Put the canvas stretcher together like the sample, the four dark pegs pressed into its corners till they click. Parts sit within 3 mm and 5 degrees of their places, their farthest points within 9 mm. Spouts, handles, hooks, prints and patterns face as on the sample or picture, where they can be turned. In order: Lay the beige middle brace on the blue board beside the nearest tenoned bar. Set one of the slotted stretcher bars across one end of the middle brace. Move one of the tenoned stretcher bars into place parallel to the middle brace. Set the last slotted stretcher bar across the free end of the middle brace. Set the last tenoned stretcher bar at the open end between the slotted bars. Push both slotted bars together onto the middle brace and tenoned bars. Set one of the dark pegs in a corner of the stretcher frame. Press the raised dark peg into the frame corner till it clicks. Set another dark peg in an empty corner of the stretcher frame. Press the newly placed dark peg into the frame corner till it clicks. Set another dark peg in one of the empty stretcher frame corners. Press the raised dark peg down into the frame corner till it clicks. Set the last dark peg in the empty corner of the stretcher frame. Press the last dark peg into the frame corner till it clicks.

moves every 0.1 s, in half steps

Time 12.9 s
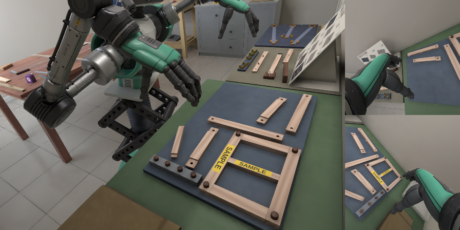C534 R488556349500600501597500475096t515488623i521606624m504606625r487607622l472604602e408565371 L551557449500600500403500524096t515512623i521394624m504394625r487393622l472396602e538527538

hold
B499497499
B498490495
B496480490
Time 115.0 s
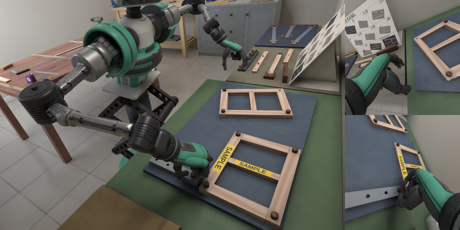C534 R498619348501600500595499531015t517526607i517568608m506544574r490540566l479539560e402564375 L561607492498598482402501521064t515493624i524414625m507414625r490459566l479461560e530547591

R498518499
R498514499
R500510500
hold
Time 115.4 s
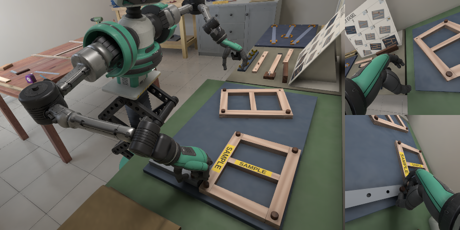C534 R498621348501600500595499531015t517526607i517568608m506544574r490540566l479539560e402564375 L561607492498598482402501521064t515493624i524414625m507414625r490459566l479461560e530547591

hold
hold
Rt500503500i501495500
hold
Rt500503500i501495500
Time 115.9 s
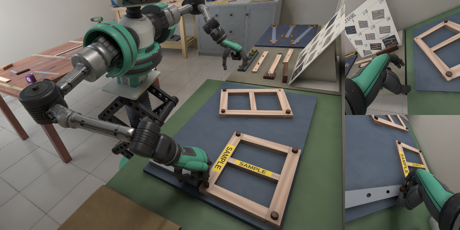C534 R498622348501600500595499531010t517528607i518564608m506544574r490540566l479539560e402564375 L561607492498598482402501521064t515493624i524414625m507414625r490459566l479461560e530547591

Rt500503500i500495500
Ri500495500
Rt500503500i500495500
Rt500503500i501495500
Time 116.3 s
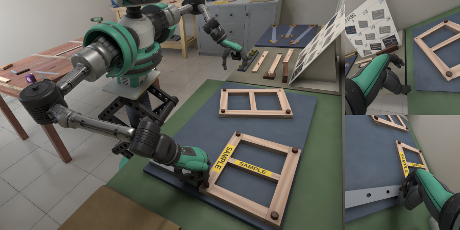C534 R498622348501600500595499531005t517531607i518559609m506544574r490540566l479539560e402564375 L561607492498598482402501521064t515493624i524414625m507414625r490459566l479461560e530547591

Rt500500499i500499499
Rt501502498i501497498r500500499l500500499
Rt501504497i501495496m500500497r500500497l500500497
Rt501506497i501493496l501500497
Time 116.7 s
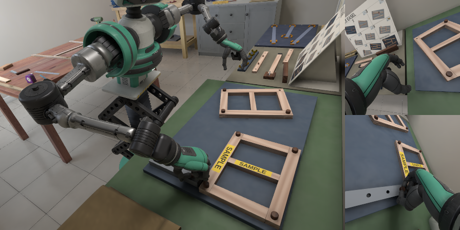C534 R498622348501600500595499531004t518532606i519559608m506544572r490540564l479539558e402564375 L561607492498598482402501521064t515493624i524414625m507414625r490459566l479461560e530547591

Rm500500497r500500497
Rt500506497i502492496m500500497r500500497l501501497
R498498499m500500497
Rm500500497r500500497e501518503
